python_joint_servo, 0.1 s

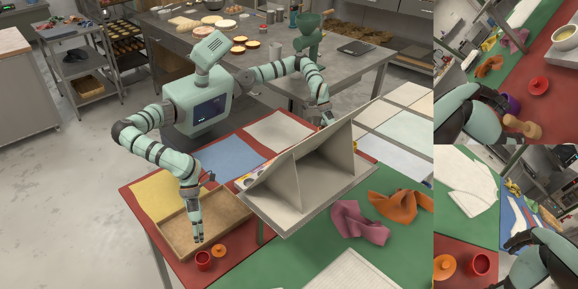R joints 121 80 -107 82 -119 73 -139, 652 -411 989, 0 0 -100, 87 -50 0, 66, tips 13 1 105, 18 79 105, 4 79 105. L joints 67 94 -49 112 96 -64 50, 552 343 922, 0 0 -100, -98 17 0, 38, tips 13 -14 104, 18 -65 105, 3 -65 105. Torso joints 154. Base. Camera 1230 -691 1828, -66 43 -62, 59 80 -7
right.servo_j([2.104, 1.397, -1.861, 1.433, -2.078, 1.272, -2.428])
right.gripper.move(0.066)
right.move_thumb(0.013, 0.001, 0.105)
right.move_index(0.018, 0.079, 0.105)
right.move_middle(0.004, 0.079, 0.105)
left.servo_j([1.163, 1.646, -0.855, 1.951, 1.677, -1.116, 0.875])
left.gripper.move(0.038)
left.move_thumb(0.013, -0.014, 0.104)
left.move_index(0.018, -0.065, 0.105)
left.move_middle(0.003, -0.065, 0.105)
torso.move(0.154)
base.move(0.000, 0.000, 0.000)

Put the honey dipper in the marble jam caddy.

right.move_thumb(0.013, 0.001, 0.104)
right.move_middle(0.004, 0.078, 0.105)
left.servo_j([1.174, 1.641, -0.854, 1.946, 1.691, -1.133, 0.876])
left.gripper.move(0.035)
left.move_thumb(0.013, -0.017, 0.104)
left.move_index(0.018, -0.062, 0.105)
left.move_middle(0.003, -0.064, 0.105)
